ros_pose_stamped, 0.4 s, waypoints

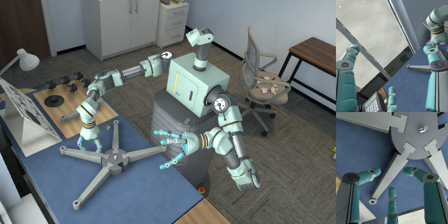R 589 -115 89, -1 6 -100, 78 63 3, 57, tips 0 -36 147, 32 18 147, -32 19 147. L 477 250 366, 88 -47 -8, -47 -88 -4, 142, tips 0 82 147, 71 -41 147, -71 -41 147. Base. Camera 992 732 1172, -55 -51 -66, -75 65 12
right_pose: {position: {x: 0.5893, y: -0.1148, z: 0.0894}, orientation: {x: -0.431, y: -0.902, z: -0.027, w: 0.018}}
right_gripper: {position: 0.0574}
right_thumb: {thumb_x: 0.0000, thumb_y: -0.0364, thumb_z: 0.1466}
right_index: {index_x: 0.0320, index_y: 0.0185, index_z: 0.1469}
right_middle: {middle_x: -0.0316, middle_y: 0.0186, middle_z: 0.1470}
left_pose: {position: {x: 0.4775, y: 0.2505, z: 0.3659}, orientation: {x: 0.708, y: -0.191, z: 0.662, w: 0.153}}
left_gripper: {position: 0.1421}
left_thumb: {thumb_x: 0.0000, thumb_y: 0.0820, thumb_z: 0.1466}
left_index: {index_x: 0.0711, index_y: -0.0410, index_z: 0.1465}
left_middle: {middle_x: -0.0710, middle_y: -0.0410, middle_z: 0.1466}
base: {forward: 0.0000, left: 0.0000, turn_left: 0.000}

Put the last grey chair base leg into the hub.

right_pose: {position: {x: 0.5213, y: -0.2572, z: 0.0986}, orientation: {x: -0.251, y: -0.961, z: -0.018, w: -0.113}}
right_gripper: {position: 0.0570}
right_thumb: {thumb_x: 0.0000, thumb_y: -0.0371, thumb_z: 0.1463}
right_index: {index_x: 0.0323, index_y: 0.0186, index_z: 0.1469}
right_middle: {middle_x: -0.0322, middle_y: 0.0191, middle_z: 0.1469}
left_pose: {position: {x: 0.4768, y: 0.2491, z: 0.3665}, orientation: {x: 0.708, y: -0.191, z: 0.662, w: 0.153}}
left_middle: {middle_x: -0.0711, middle_y: -0.0410, middle_z: 0.1465}
